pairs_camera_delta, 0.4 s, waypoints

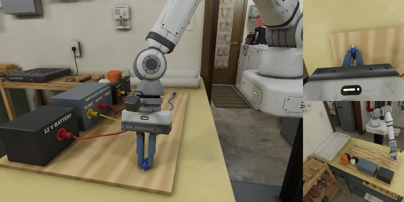R -14 142 447, -4 100 9, -97 -5 23, 13. Base. Camera 308, -2 -94 -33

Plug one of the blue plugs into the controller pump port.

position x=-21 y=-76 z=+39 rotation rx=+0.7 ry=+18.2 rz=+6.8 grip=-12 | base forward=+0 left=+0 turn_left=+0.0
